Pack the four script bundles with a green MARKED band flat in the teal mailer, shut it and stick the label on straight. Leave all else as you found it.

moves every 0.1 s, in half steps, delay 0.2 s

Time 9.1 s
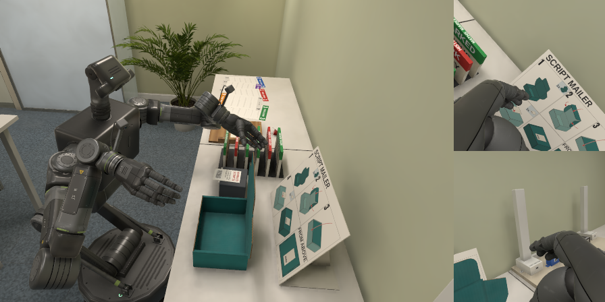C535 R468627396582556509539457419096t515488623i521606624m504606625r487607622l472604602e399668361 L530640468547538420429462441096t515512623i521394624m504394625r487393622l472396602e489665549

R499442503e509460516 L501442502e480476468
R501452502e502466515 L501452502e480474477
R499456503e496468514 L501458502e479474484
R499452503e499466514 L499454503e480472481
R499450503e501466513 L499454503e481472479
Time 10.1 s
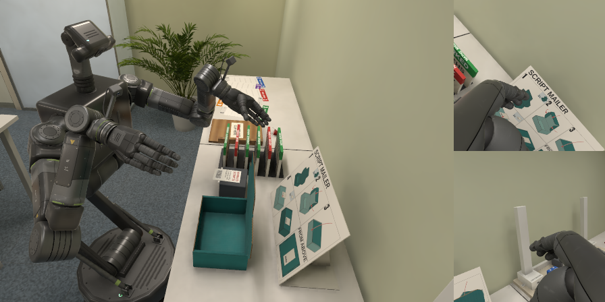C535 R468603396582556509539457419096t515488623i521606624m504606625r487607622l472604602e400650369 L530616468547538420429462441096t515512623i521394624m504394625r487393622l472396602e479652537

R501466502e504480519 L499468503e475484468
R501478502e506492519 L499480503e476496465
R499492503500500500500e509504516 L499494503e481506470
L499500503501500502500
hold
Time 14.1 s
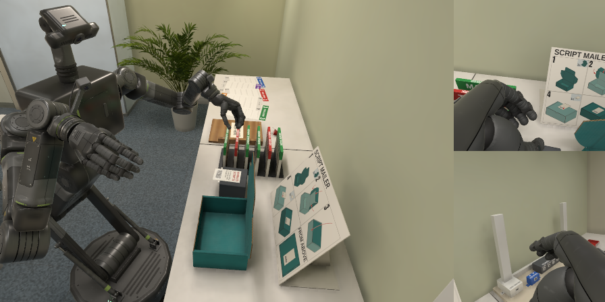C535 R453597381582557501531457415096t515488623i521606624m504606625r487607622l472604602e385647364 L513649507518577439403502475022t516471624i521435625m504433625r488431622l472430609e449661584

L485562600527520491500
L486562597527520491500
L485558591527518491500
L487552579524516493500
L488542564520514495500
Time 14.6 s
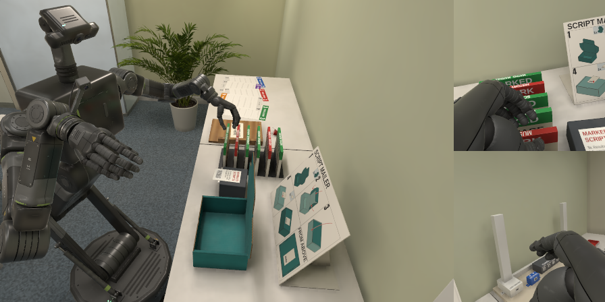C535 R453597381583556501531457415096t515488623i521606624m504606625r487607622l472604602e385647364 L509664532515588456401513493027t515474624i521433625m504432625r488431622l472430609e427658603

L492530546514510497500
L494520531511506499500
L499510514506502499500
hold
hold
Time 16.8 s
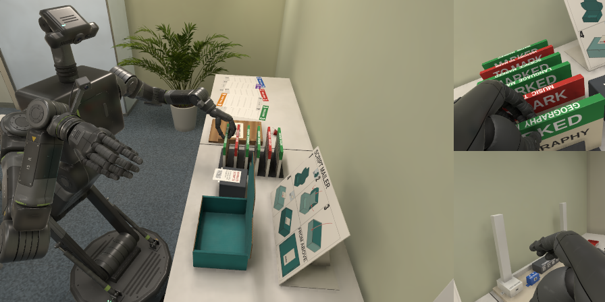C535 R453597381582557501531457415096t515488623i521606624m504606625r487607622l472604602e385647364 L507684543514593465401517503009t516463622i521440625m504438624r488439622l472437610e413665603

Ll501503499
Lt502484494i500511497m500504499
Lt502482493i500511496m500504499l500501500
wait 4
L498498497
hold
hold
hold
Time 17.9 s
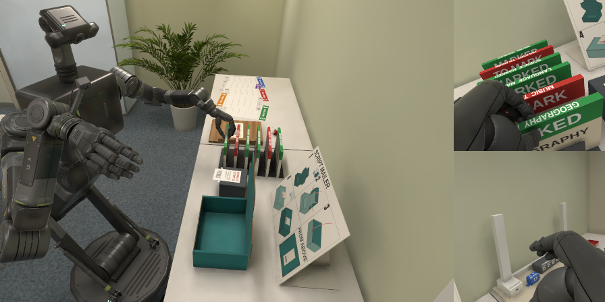C535 R453597381582557501531457415096t515488623i521606624m504606625r487607622l472604602e385647364 L507684543514592465401517504007t516462623i520441625m504440624r487440622l472439609e413665603

L499480498
L500462500
L502440499
L499428498
L499412494
L499406489i500512496m501505498r501503499l501502499
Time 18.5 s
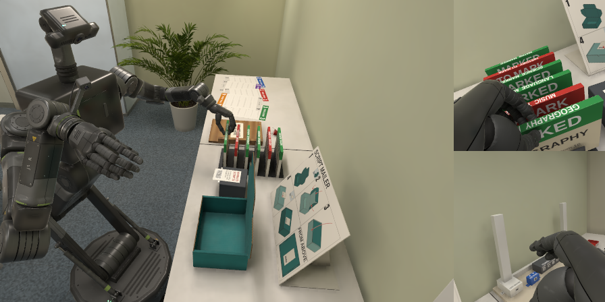C535 R453597381582557501531457415096t515488623i521606624m504606625r487607622l472604602e385647364 L507675543514592465401517503007t515462623i520441625m504440624r487440621l472439609e416661604

L498418471
L497440454
L494462428499498498500
L494472412t500481493
L493482405501500497500
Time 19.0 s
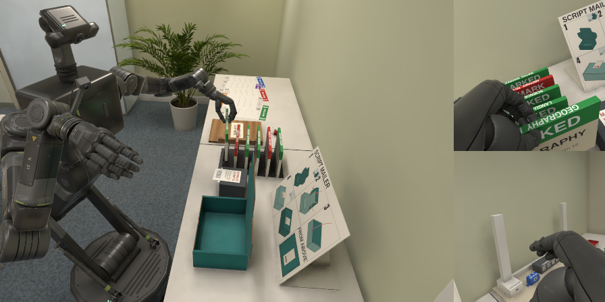C535 R453597381582557501531457415096t515488623i521606624m504606625r487607622l472604602e385647364 L507658534515593465401517503007t516462623i521440625m505441624r488441621l473440609e428650606

L494488412501500497500e571496462
L493492414e569552431
L494494407498500497500e572574411
L493496389500500496500
L492498371501500493500e582554378
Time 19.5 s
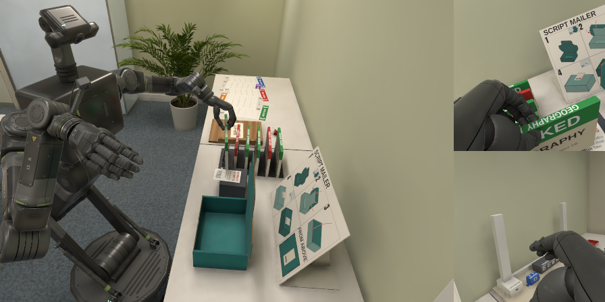C535 R453597381582557501531457415096t515488623i521606624m504606625r487607622l472604602e385647364 L506656513517592465402519502007t516462623i521440625m505441624r488441621l473440608e445651595

L493496362500500491500e576540370
L496496367500502491500e562530373
L498498379500502491500e545524385
L499500397500502491500e532518402
L498498411498502492500e522510417
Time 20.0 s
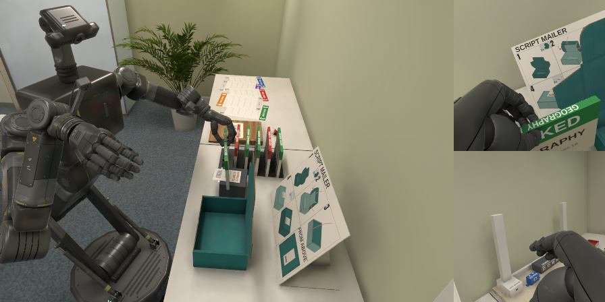C535 R453597380582557501531457415096t515488623i521606624m504606625r487607622l472604602e385647364 L505657481522591466403525503007t516462623i521440625m505441624r488441621l473440608e462661565

L498498416498504492500
L500498402499504489500
L502502382500504488500
L501502368499504487500t500481491r500501500
L503500367499506487500e505490394
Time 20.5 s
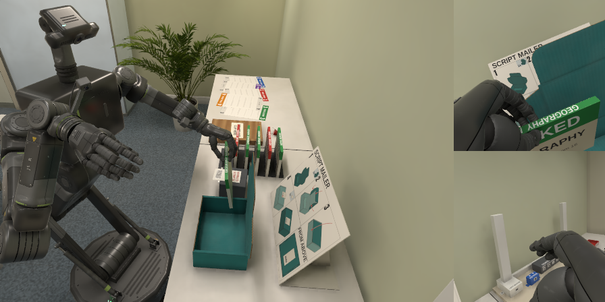C535 R453597380582557501531457415096t515488623i521606624m504606625r487607622l472604602e385647364 L506657456528589465405532505007t516462623i521440625m505441624r488441621l473440608e466663543

L504500376498506485500e500484403
L506498393498506488500e497484417
L504500422497504490500e495490438
L503498452498502492500
L503498480
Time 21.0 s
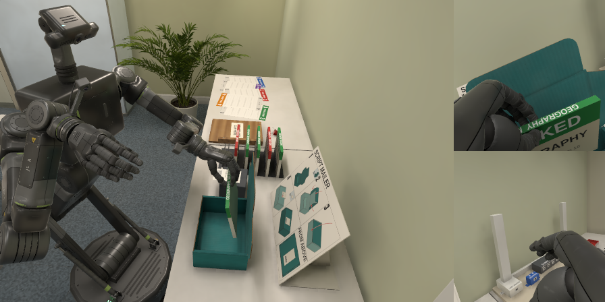C535 R453597380582557501531457415096t515488623i521606624m504606625r487607622l472604602e385647364 L507658427535586463409541509007t516462623i521440625m505440624r488441622l473440609e466661520

hold
L499496503
hold
hold
hold
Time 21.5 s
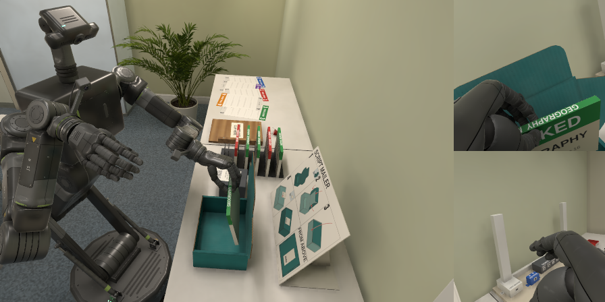C535 R453597380582557501531457415096t515488623i521606624m504606625r487607622l472604602e385647364 L508658424537585463410543509007t516462623i521440625m505440624r488441622l473440609e466660518

L498496505t499482493i499513495
L499496507
hold
L498496505
hold
hold
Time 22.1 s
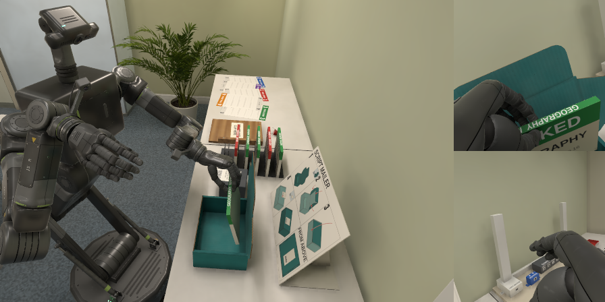C535 R453597380582557501531457415096t515488623i521606624m504606625r487607622l472604602e385647364 L508658425537585462410543509007t516462623i521440625m505441624r488441622l473440609e466660518

L498504504501502497500
L498516504500502496500
L498536505501500493500
L500552504499496489500
L500570504498496488500
L500574504497496486500e478534517
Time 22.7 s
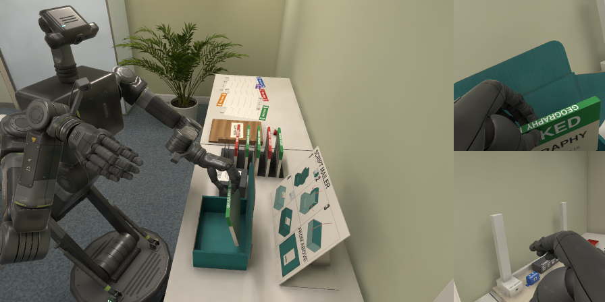C535 R453597380582557501531457415096t515488623i521606624m504606625r487607622l472604602e385647364 L508663425539584463412546510007t516462623i521440625m505441624r488441622l473440609e464664520

L500568504498498488500e482526517
L502558503499500489500
L501544502499500494500
L499534503499500498500t499486495i500510497m500504499l501500500
L497520502502506508500t500495499i500503499m500501500r500501500
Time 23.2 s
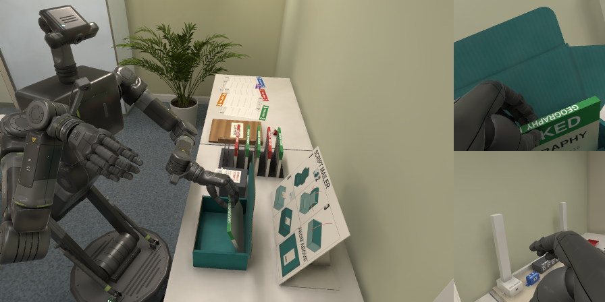C535 R453597380582557501531457415096t515488623i521606624m504606625r487607622l472604602e385647364 L509680425548579462416554507007t516462623i521440625m505441624r488441622l473440609e459671524

L492516502508510518500t500501500i500499500m500499500r500499500l500499500
L483518503512506525500i500499500r500498500
L475528505514500529500t500499500i500501500m500500499r500499500l499500500
L471536502513494527500t500499500i500500499m500500499l499500500e498498480
L471536502510492522500t500501500i500498500m500497500r500498500l500497500
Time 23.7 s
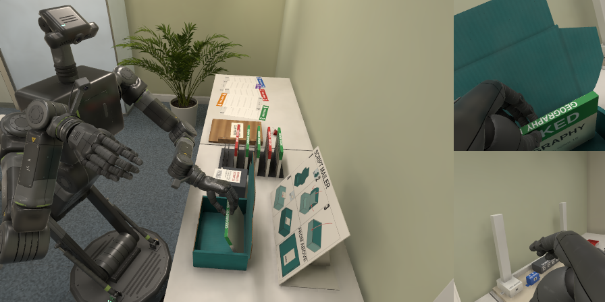C535 R453597380582557501531457415096t515488623i521606624m504606625r487607622l472604602e385647364 L506686425537586465411543513010t516464623i521439625m505439625r488440622l473439609e459671523

L472538504509492511500t499510500i500490500m500490501r500491500l500491500
L474540503509492504500t499506499i500496500m500495501r500495500l500495500
L476538502508492498500t499510500i500494500m500493501r500493500l500492500
L478534501507492496500t500507500i500498500m500498500r500497500l500496500
L485526502506494503500t500512500i500493500m500493500r500492500l500491500
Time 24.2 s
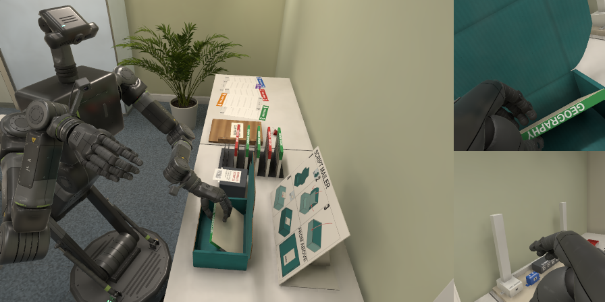C535 R453597380582557501531457415096t515488623i521606624m504606625r487607622l472604602e385647364 L500696426528593475406531510026t515473624i521433625m504432625r488433622l473433609e456673519

L494516501510494513500t500506500i500497500m500497500r500496500l500496500
L500506500509494520500t500509499i500493500m500493500r500492500l500492500
L500502500509494520500t500505499i500496500m500496500r500496500l500496500
L503502501506496519500t500507499i500493500m500494500r500493500l500493500
L501502502504498519500t501505500l500496500
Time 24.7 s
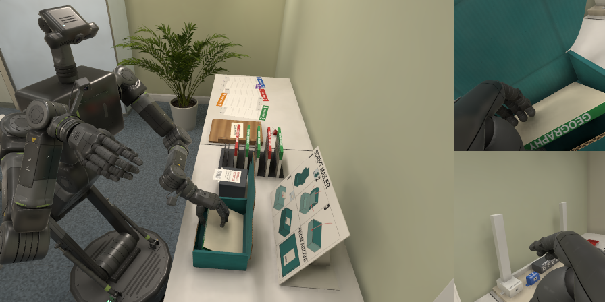C535 R453597380582557501531457415096t515488623i521606624m504606625r487607622l472604602e385647364 L497702426521596483403523507048t515487624i521425625m504424625r488424622l473422609e454673514

L501500502501500513500
Lt501501501
Lt500499501
Lt500498501
L499496503t500496500
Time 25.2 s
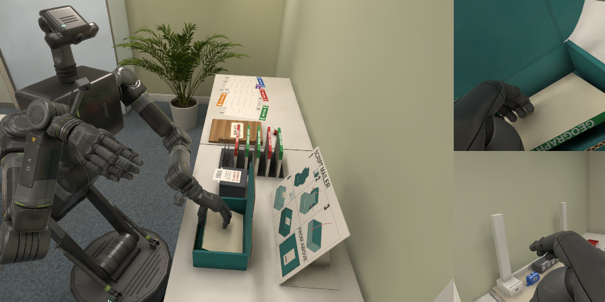C535 R453597380582557501531457415096t515488623i521606624m504606625r487607622l472604602e385647364 L497703426511598485401512506059t515493624i521419625m504420625r488418622l473417609e455672512

Lt500495500
Lt500495500
Lt500495500
hold
Lt500496500
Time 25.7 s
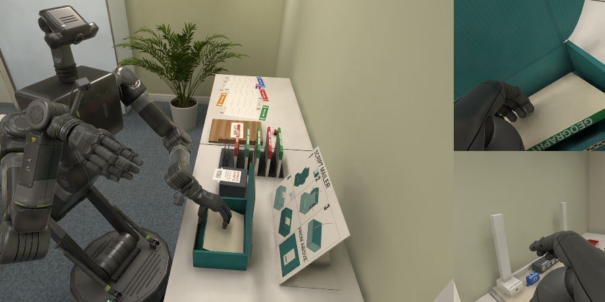C535 R453597380582557501531457415096t515488623i521606624m504606625r487607622l472604602e385647364 L497703426511598485401512506054t515489624i521419625m504420625r488418622l473417609e455672513

L499490503t500499500i500505500m500505500r500505500l500506500
L498476504t500501500i500511500m500511500r500511500l500512500
L497458502i500512500m500511500r500512500l500507500e513484495
L495444503t500493500i500499500m500498500r500503500l500501500e517478493
L495436507t501481498i500502499m500499499r500499500l500499500
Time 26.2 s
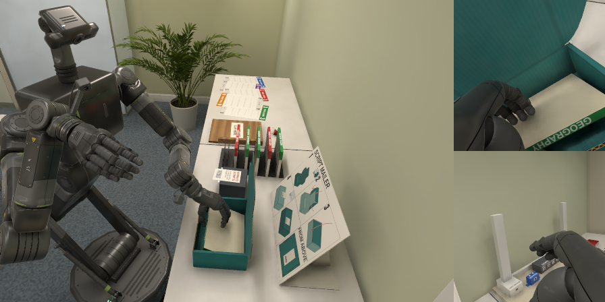C535 R453597380582557501531457415096t515488623i521606624m504606625r487607622l472604602e385647364 L497699426511598485401512506045t515489624i521429625m504429625r487428622l473427609e456671512

L496430518t502473495i499507498m500503498r500501500l500503500
L503436533498500501500t500501500i500504500m500504500r500504500l500504500
L512444553497500499500t499504502i500501501m500503501
L520456576496500500500t499502502m500499501
L529464605495500498500t501486497i500505499m500501499e523502590
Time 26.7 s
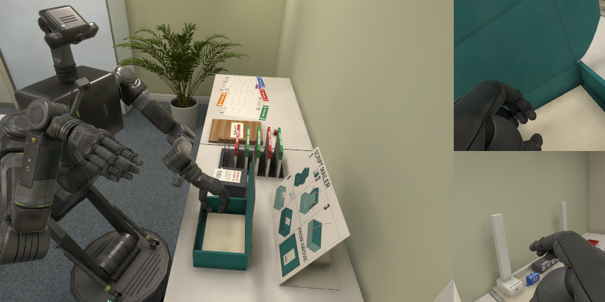C535 R453597380582557501531457415096t515488623i521606624m504606625r487607622l472604602e385647364 L497684431511598484401512506029t515475624i521432625m504431625r488431622l473429609e460667515

L538468623493500499500t500501500i500501500m499500500e520502613
L540474631493500499500t500505501i500499501m500502501e511500620
L541478633493500499500t499507502i500497501m500501501e501498624
L541482633495500498500e493492626
L542482632495500498500
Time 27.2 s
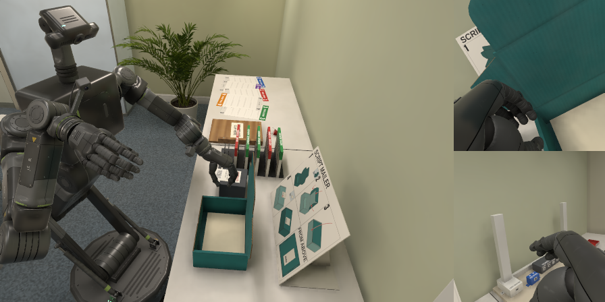C535 R453597380582557501531457415096t515488623i521606624m504606625r487607622l472604602e385647364 L506677459512597479401514505027t515474624i521433626m504432626r488432622l473429609e463668542

L543482634493500499500
L542484635493500499500
L541484633493500499500
L541484633493500499500e458456618
L542486632493500499500e454446613
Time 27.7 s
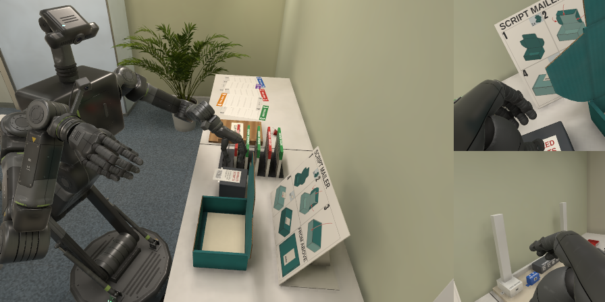C535 R453597380582557501531457415096t515488623i521606624m504606625r487607622l472604602e385647364 L517673492513596473401515505027t515474625i521432626m504432626r488432622l473429609e457663572

L540488624495500498500
L535490611495500498500
L530494593
L525496580496498500500
L523498574496498500500
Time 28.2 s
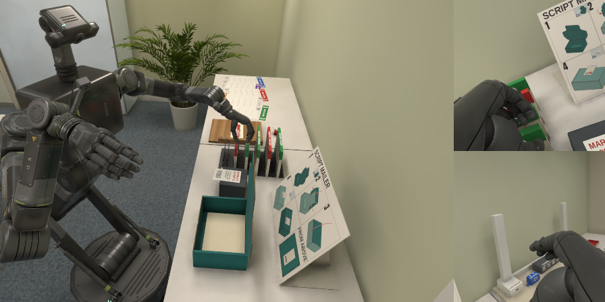C535 R453597381582557501531457415096t515488623i521606624m504606625r487607622l472604602e385647364 L526671520513594468401516505027t515474625i521432626m504432626r488432622l473429609e446651595

L526500582495500498500
L526500582
L521498566497500499500
L513498539
L504500516
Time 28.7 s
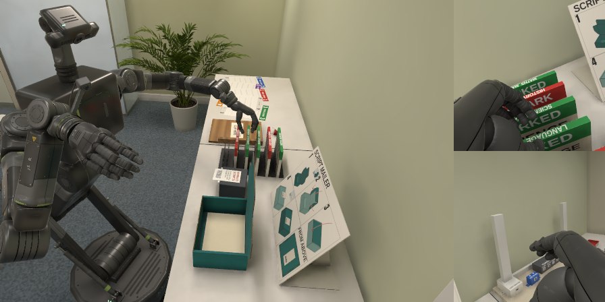C535 R453597381582557501531457415096t515488623i521606624m504606625r487607622l472604602e385647364 L532671539514593465401516504027t515474625i521432626m504432626r487432622l473429609e439641605

hold
L499498498
hold
hold
L497510499
L497524499
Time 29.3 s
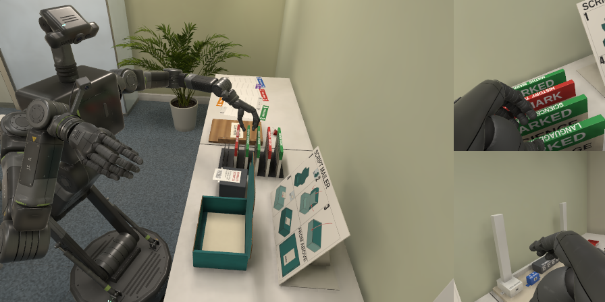C535 R453597381582557501531457415096t515488623i521606624m504606625r487607622l472604602e385647364 L533671541514593465401516504027t515474625i521432626m504432626r487432622l473429609e439639605

L496542498
L499550498499500498500t500496500i500503500m500503500r500503500l500502500
L499548498t500496499i500503499m500501499r500504500l500504500
L499538498t501488497i500506498m500503499
L497522499t500498500i500501500m500501500
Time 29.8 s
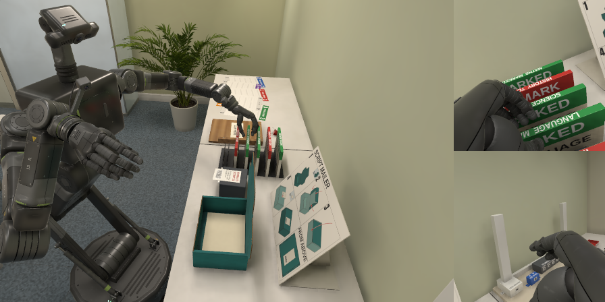C535 R453597381582557501531457415096t515488623i521606624m504606625r487607622l472604602e385647364 L533681541514592464401517503023t515472624i521434625m504434625r488434622l473431609e437644605

Lt501493498i500504499m500503499
Lt501487496i500507498m500504499
L499496498t500503501i500499501m500501501r500502500l500501500
Lt499508502i500496501m500503501r500506500l500505500
Lm500504501
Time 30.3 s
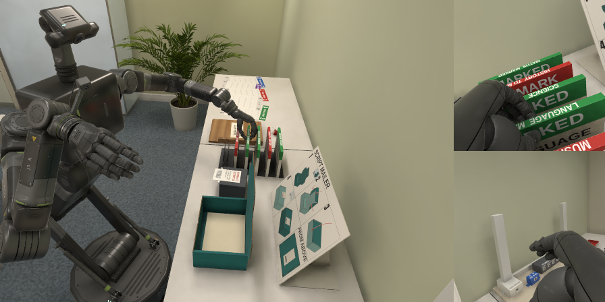C535 R453597381582557501531457415096t515488623i521606624m504606625r487607622l472604602e385647364 L533684541514592464401517503010t516463622i521438625m504437625r488436622l473433609e437645604

Lm500505500r500506500l500505500
Lm500505500r500506500l500505500
Li500499500m500505500r500506500l500505500
Lm500505500r500501499l500505500
Lm500505499l500505500
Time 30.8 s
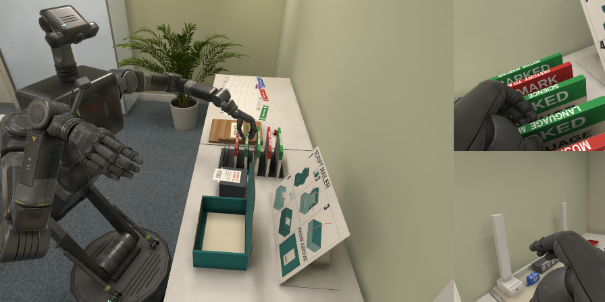C535 R453597381582557501531457415096t515488623i521606624m504606625r487607622l472604602e385647364 L533684541514592464401517504016t515471624i521435625m504444626r487445623l472442609e437645604

Lt501492499i500503500m500502499l500499500
Lt502483495i500508498m500503498r500502499
Lt503475491i499512496m500505496
Lt502479492m500508496r501504499l501502499
Lt502480493i500505499m501511495r501505498
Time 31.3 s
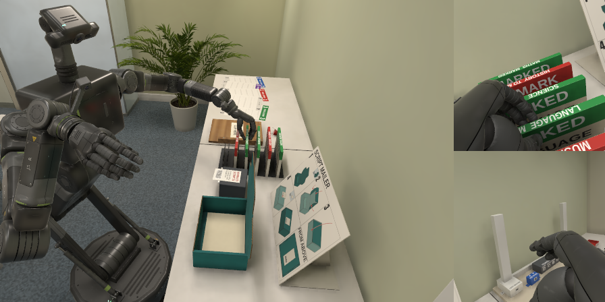C535 R453597381582557501531457415096t515488623i521606624m504606625r487607622l472604602e385647364 L533684541514592465401517504008t515466623i521442623m504444626r487443622l472442609e437645604

Lt502481493m501512495r501506498
Lt502480493i500505499
hold
L497490499
L497476499
L499454498
L499436498
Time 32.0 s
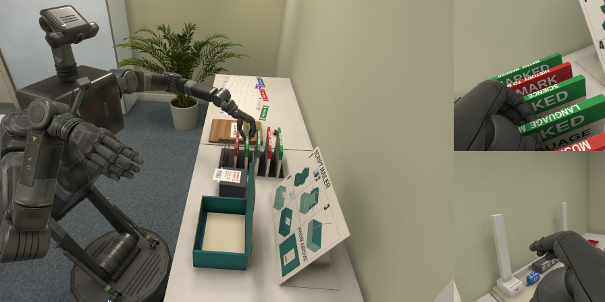C535 R453597381582557501531457415096t515488623i521606624m504606625r487607622l472604602e385647364 L533683541514592465401516504007t515466624i521444623m503445626r487444622l473442609e437644605

L497420499
L495408496
L495406487
L490424471500502500500l499501500
L486448446502506499500t498479492i500510496m501511495r500501500l499499501
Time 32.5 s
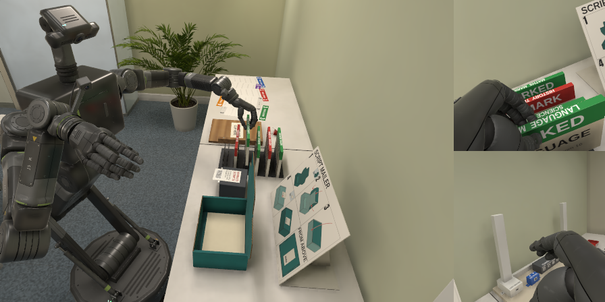C535 R453597381582557501531457415096t515488623i521606624m504606625r487607622l472604602e385647364 L532665540514592464402517504006t517465624i520441624m503446625r488448620l473444608e439638605

L477464414502510496500
L470474390502512495500l501501500
L467482376502514495500
L467490372502514495500
L466496370501514493500
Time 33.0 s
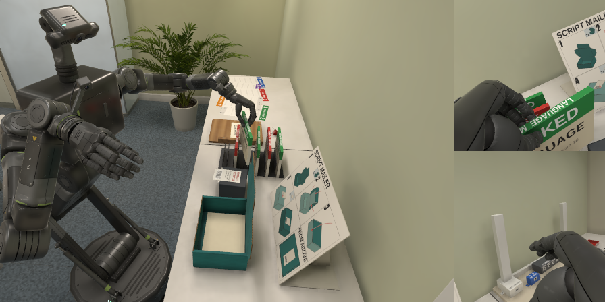C535 R453597381582557501531457415096t515488623i521606624m504606625r487607622l472604602e385647364 L527656520514593465403519512006t517465624i521442624m503447626r488448621l473444609e448646596

L466498370500512491500t497479492i500509497
L467498369498508492500
L467498369498504492500
L466498370498498492500
L466500370498496492500
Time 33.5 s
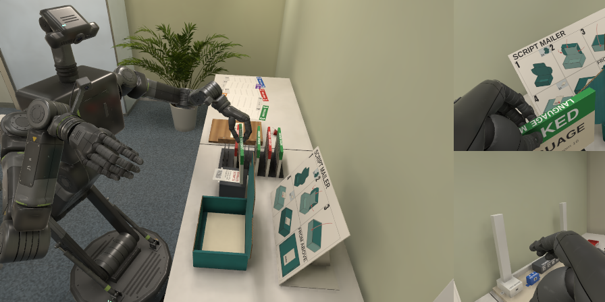C535 R453597381582557501531457415096t515488623i521606624m504606625r487607622l472604602e385647364 L520656488517592463405525520006t516466624i521442624m503447626r488448621l473444609e460657574

L465500373498494492500e529522385
L465500373498492492500t496478492e522516380
L465500373497490490500e515512377
L468500374497492490500e506510377
L471502376497494490500e499504381
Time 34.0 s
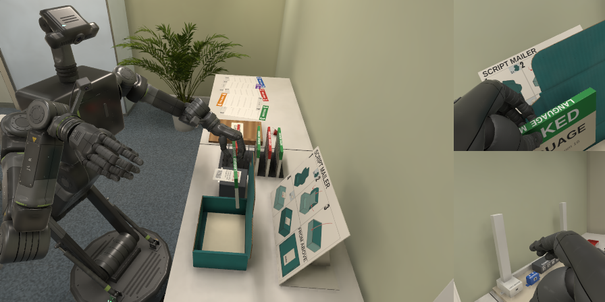C535 R453597380582557501531457415096t515488623i521606624m504606625r487607622l472604602e385647364 L512657456525590463406532514006t516466624i521442624m502447626r488448621l473444609e467662545

L476498387498496488500e494498396
L483498409498496488500e490494418
L489498432497498490500e492494440
L497498449498500492500t495479491m502512494r500502499
L497498467498502492500
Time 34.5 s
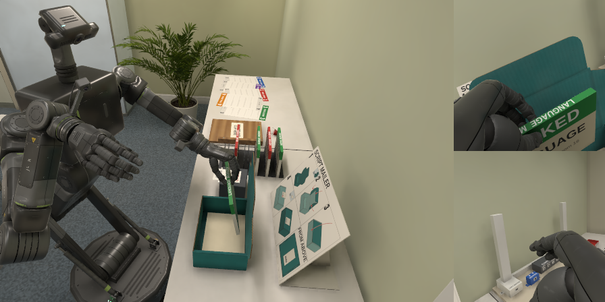C535 R453597380582557501531457415096t515488623i521606624m504606625r487607622l472604602e385647364 L508658430534586463409540510006t516466624i521442624m502446626r488448621l473445609e466662522

L498496485
hold
L499496503
hold
L499498503
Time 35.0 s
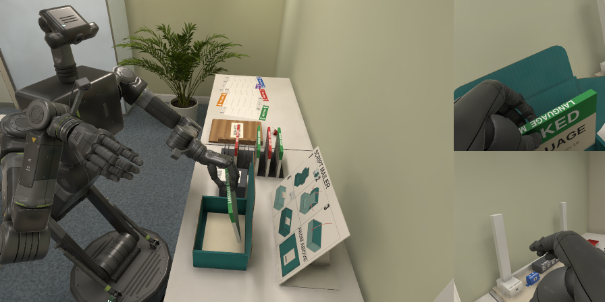C535 R453597380582557501531457415096t515488623i521606624m504606625r487607622l472604602e385647364 L508658425537585462410543510006t515466624i521442624m502447626r487448621l473445609e465662518

L499504503502502499500
L500516504502506496500
L500534504502508492500
L502550503503506489500
L502562503502504487500
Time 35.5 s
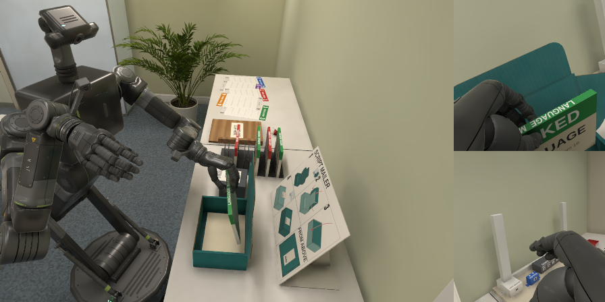C535 R453597380582557501531457415096t515488623i521606624m504606625r487607622l472604602e385647364 L508661425537585462412545513006t515466624i521442624m502447626r487448621l473445609e464663520

L504568502499504487500e484528525
L502564503499506487500e487524526
L502554503501508490500t494478491i499509496r500501500e490518524
L502540503502506495500e491514517
L499530503501504497500t496483494i500508497m502511495e493508508
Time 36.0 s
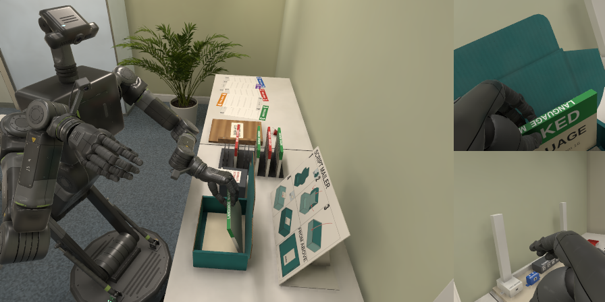C535 R453597380582557501531457415096t515488623i521606624m504606625r487607622l472604602e385647364 L509677425544581461417553518006t515466624i521442624m502447626r487448621l473445609e461670526

L497520502504506507500t499493498i501503499m501504498r500501499
L492514502510508517500t501500500i501499500m500500499r500500499
L483514503514506524500t500501500m500499500r500499500l500498500
L474522503515500526500t500499500l500499500
L470530503514492524500t500499499i500499500r500499500l500499500
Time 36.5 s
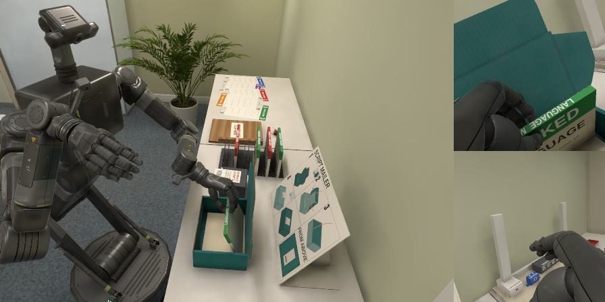C535 R453597380582557501531457415096t515488623i521606624m504606625r487607622l472604602e385647364 L508683425535586464414545525010t515468625i521442624m502445626r487447620l473444609e461669527

L469532502512486521500t500501499i500497500m500498499r500498500l500498500
L469534502509484511500t500506499i500491501m501492498r500492500l501492500
L471536502506486503500t499501499i500495501m501489499l500493500
L472536504505486497500t500505500i500492501m502486500r500491500l499490500
L476534502504486495500t500503500i500494501m501494501r500492501e484514484
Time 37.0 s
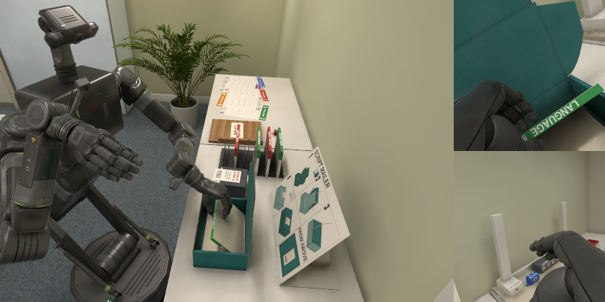C535 R453597380582557501531457415096t515488623i521606624m504606625r487607622l472604602e385647364 L500692426526593475407531520023t515474624i521435625m502438625r487440621l474437609e458672521

L480530502503486498500t500509500i500489500m501493500r500489501l499490500
L487524501504486502500t500506500i500494500m500498500r500493501l500495500
L494516501506486510500t500509500i500492500m500494500r500491500l500492500
L500510500506486519500i500496500m500497500r500495500l500496500
L505502502506490522500t501509499i500492500m500492500r500492500l500492500
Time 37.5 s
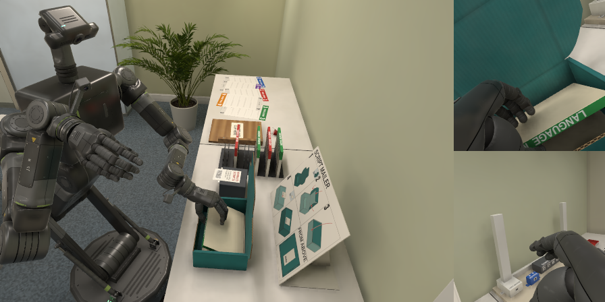C535 R453597380582557501531457415096t515488623i521606624m504606625r487607622l472604602e385647364 L496700426527594482405529509044t514485624i521423625m504427625r487427622l472425609e454674516

L505498502503496521500t501507499i500496500
L504496502501500513500i500499500
Lt500501500i500502500
L498498504t500499500
Lt500498501
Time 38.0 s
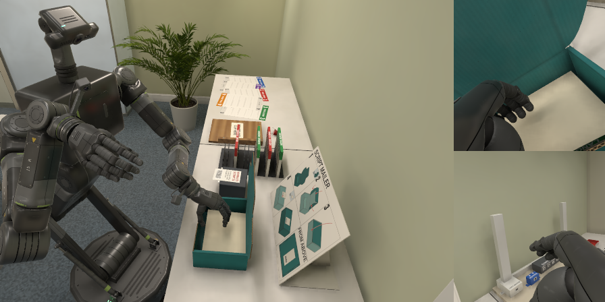C535 R453597380582557501531457415096t515488623i521606624m504606625r487607622l472604602e385647364 L497700426515598485401516506059t516493623i521418625m503419625r487419622l472417609e454673512

Lt500495501
L499490503t500494501i500505500m501505500r500505500l500505500
L498476504t500489500i500511500m501511500r500511500l500511500
L497456502t500488500i500512500m500512500r500511500l500511500
L495440503t500489500i500505500m500505500r500506500l500505500
